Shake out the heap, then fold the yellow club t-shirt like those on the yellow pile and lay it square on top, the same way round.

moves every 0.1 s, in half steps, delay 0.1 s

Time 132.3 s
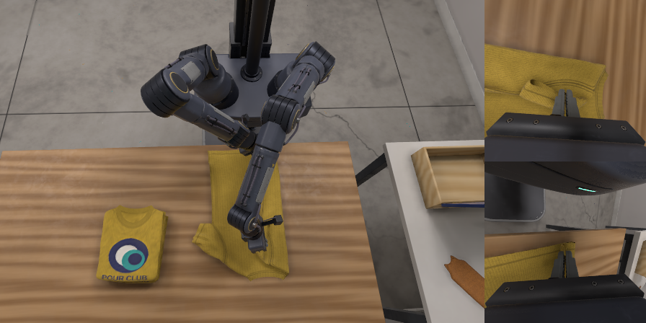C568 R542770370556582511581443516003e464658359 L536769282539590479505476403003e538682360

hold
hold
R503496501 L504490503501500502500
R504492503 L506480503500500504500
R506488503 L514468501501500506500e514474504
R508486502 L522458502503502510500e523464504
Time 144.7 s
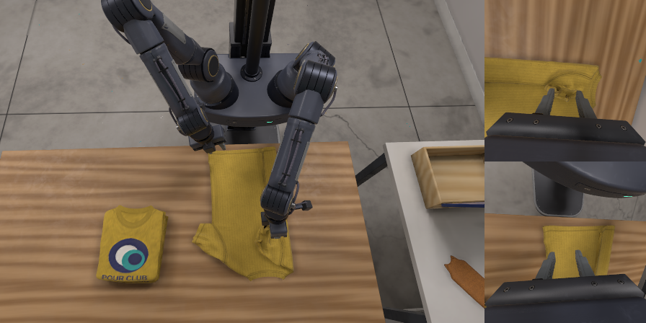C568 R491745359527596505595473518039e442636403 L543746292513598484505483402042e556656368

R442492456498502517500 L509490541505496518500
R453496451497502515500 L502492542507486512500
R462498439498504513500 L497494549507476508500
R464500426499506510500 L495496557507468505500
R467500411499508510500e489530438 L494496567506464503500
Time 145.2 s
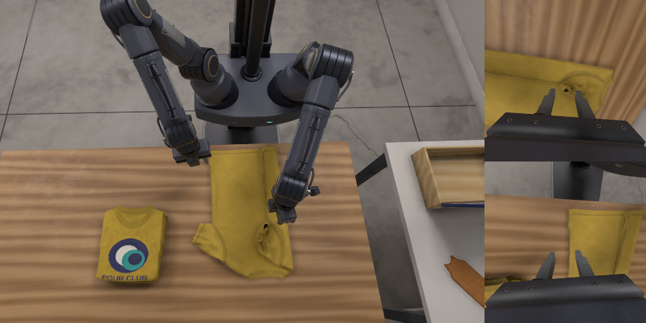C568 R478743344514599503598486516039e441637400 L544744303501599489519489402039e564648374

R470500403499508510500e490536432 L492496573508464502500
R476500397499508510500 L489496576508464502500
R479502400499508510500 L489496576508464502500
R484502404497506511500 L488496577506464503500
R486502412496506509500 L487496576506464503500
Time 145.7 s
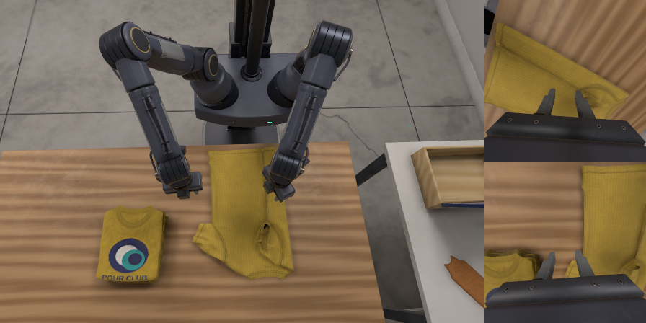C568 R470744318506600502599494509039e441646382 L541744322501600496550496414039e562640384

R493502424498508508500 L483498573506464503500
R498502437499510507500 L481500565505466502500
R503504446498510505500 L472502561504468500500e474490532
R504506452498512501500 L462504560502470499500e466492534
R504510457498512501500 L449510557500470500500e460498531
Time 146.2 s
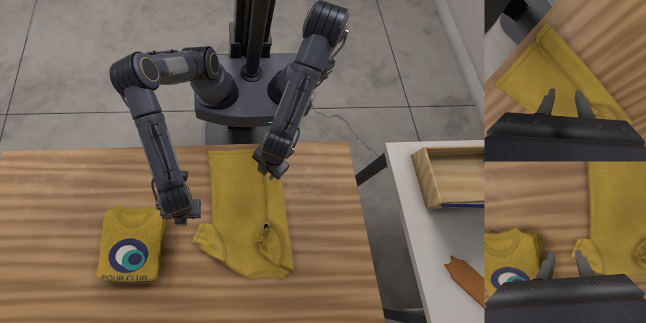C568 R469745299500600501600500501039e446655368 L534744340500600500575500434039e559635394

R505514459498512501500 L440514553500472500500e455504527
R508516461498512501500 L426518552501472502500e445510525
R510518465500514500500 L415522553501470502500e438514525
R511520469500514500500 L409524550500470500500
R512522473497512499500 L403526548500470500500
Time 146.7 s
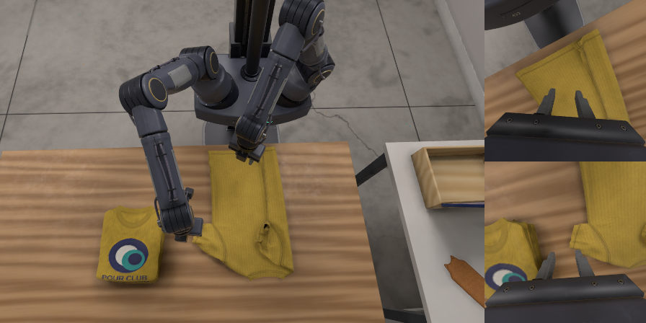C568 R471750288500600501599500489039e450662359 L515749353500600500590500456039e546636403

R514522479497512499500 L400528546500472500500
R516520484500512500500 L404526541500474500500
R515516490500508500500 L424520532499480503500
R511510496498504501500 L454512520499488503500
R507502501498502501500 L479506512501494502500
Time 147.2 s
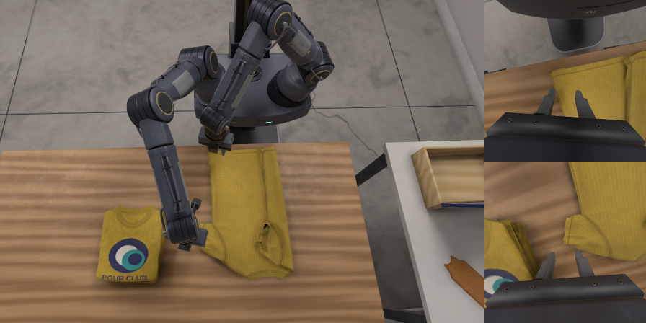C568 R474756284500600500598500480039e454668354 L491755363500600500597500477039e528644409

hold
R501498502
hold
L503496501
L511494492500506500500
L525488479498512501500
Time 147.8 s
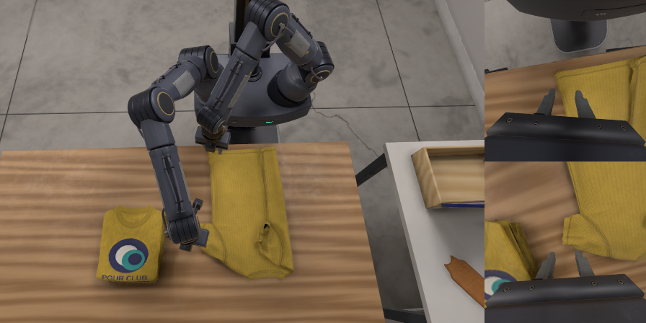C568 R474756283500600500598500479039e454668354 L490756363500600501598500479039e526645409

L548482462498522501500
L567476447500530500500
L575474436500534500500e548486458
L575476434500538500500
L572478436499538498500
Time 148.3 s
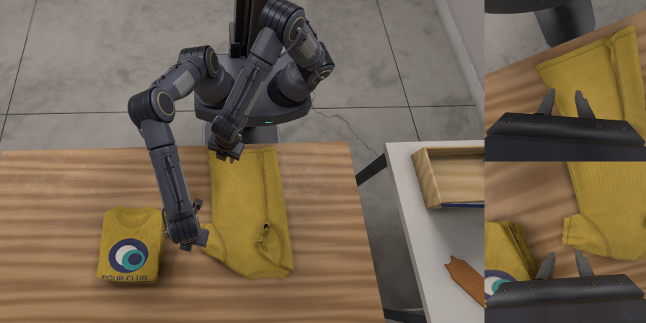C568 R474756283500600500598500479039e454668354 L503751352500600500591501459039e536642402

L569480435499538498500
L563484436500538500500
L560488435500538500500
L555490438500538500500
L548492437500538500500
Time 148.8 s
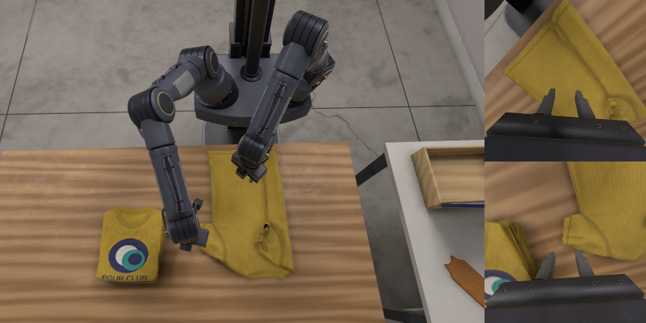C568 R474756283500600500598500479039e454668354 L520747335500600500571500430039e549641390

L542496436498538501500
L538500436498536501500
L538504431500538500500
L536506428500538500500
L537510425500540500500
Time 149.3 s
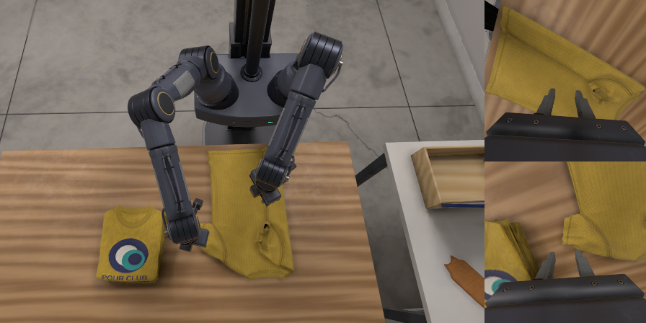C568 R474756283500600500598500479039e454668354 L531746317500600501543501410039e558646378

L533512427498538501500e513544449
L532516425497540499500
L528518430498538501500
L527522437500538500500
L522522445500538500500
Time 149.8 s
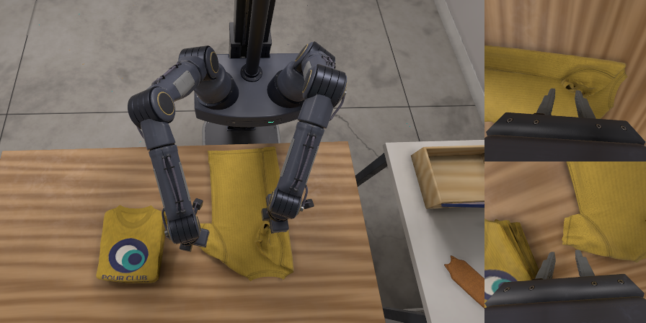C568 R474756283500600500598500479039e454668354 L540750297500600500508500400039e562658364

L516522455498540501500
L513522466498536501500
L509526479498528501500
L502532492498520501500
L501540497
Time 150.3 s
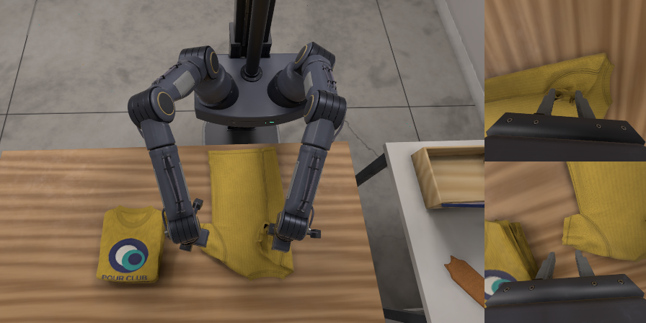C568 R474756283500600500598500479039e454668354 L544757286500600501475501403039e565670356

L499548498499504498500
L499548498
L498538501
L493524504
L484510509
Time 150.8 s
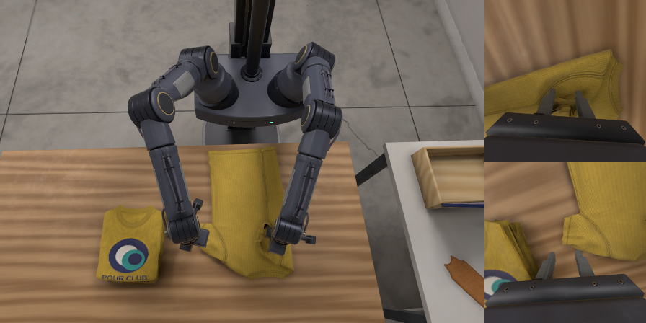C568 R474756283500600500598500479039e454668354 L544769284501600500470500405039e564677353

L470502516
L459500520
L453500519
L455500518
L455500518
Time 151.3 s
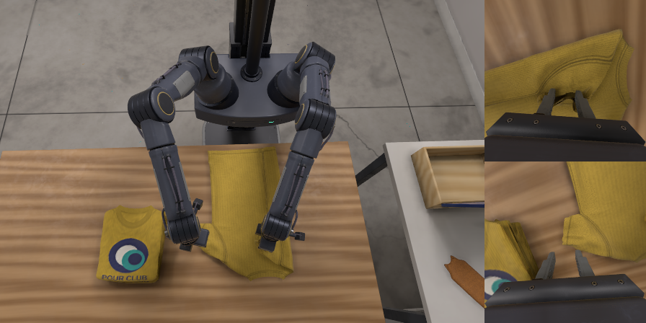C568 R474756284500600500598500479039e454668354 L536771288501600500470500404039e560676354

L456498520
L454498520
L456498520
L461496521501496502500
L469490522501490502500
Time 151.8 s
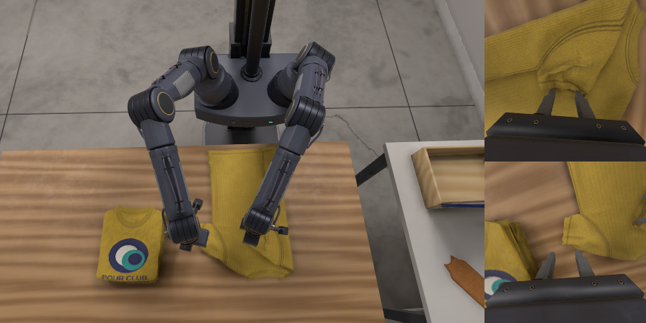C568 R474756283500600500598500479039e454668354 L523771292501600500470500404039e553676356

L472474524500482500500
L478460523500478500500
L485460518498482501500
L493470513500488500500e489484513
L498484508500494500500
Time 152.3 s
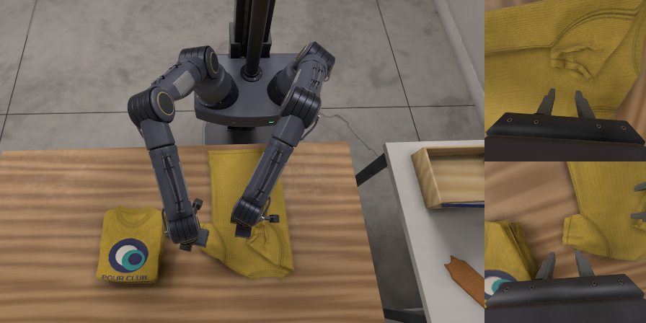C568 R474756284500600500598500479039e454668354 L516764297500600500485500401039e549671360

hold
hold
hold
L501492511500494500500
L500484521500488500500
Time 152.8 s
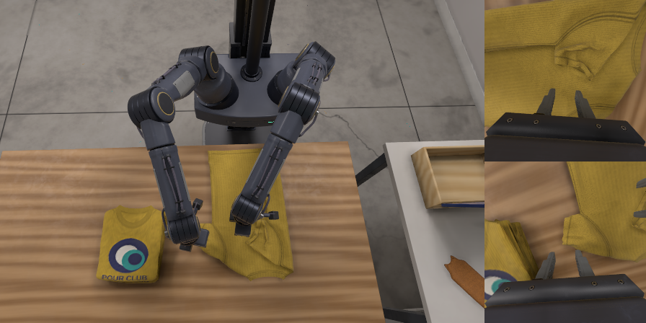C568 R474756283500600500598500479039e454668354 L515762298500600500488500401039e548669361

L496474539500478500500
L495466553500470500500
L492462561500464500500
L489464563500462500500
L489468563500462500500
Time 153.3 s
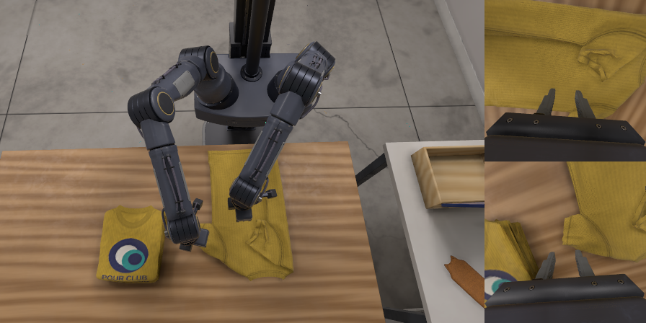C568 R474756284500600500598500479039e454668354 L513755310500600500513500401039e548659369

L487472564500462500500
L486478562500462500500
L484482563500464500500
L483488561502464499500
L482494562502462499500
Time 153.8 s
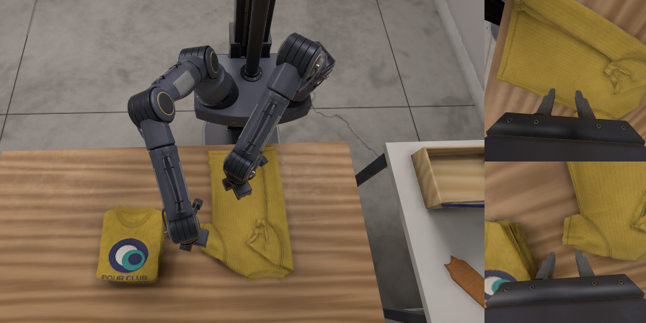C568 R474756284500600500598500479039e454668354 L509749326500600499546500411039e545648381

L479500562500462500500
L478502560500462500500e474488544
L476504561501462502500e472492545
L474508560500462500500e473494542
L472510561500462500500e471498539
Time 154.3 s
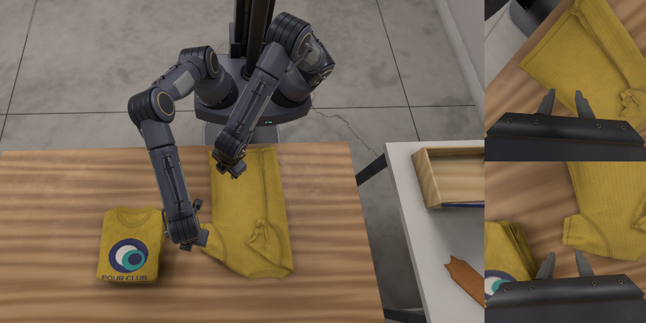C568 R474756284500600500598500479039e454668354 L503750342500600500574500433039e539644393

L467516561500462500500
L466520559500462500500
L465522558500462500500
L464526559500462500500
L467526552500466500500
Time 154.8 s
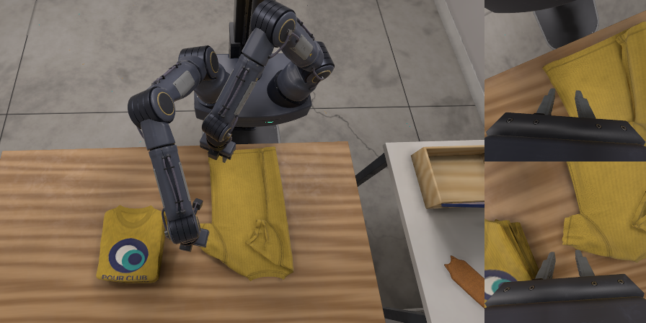C568 R474756284500600500598500479039e454668354 L493755357500600500593500463039e530645404

L475522541500474500500
L485514527501484502500
L493506513
hold
L501500502500500500500
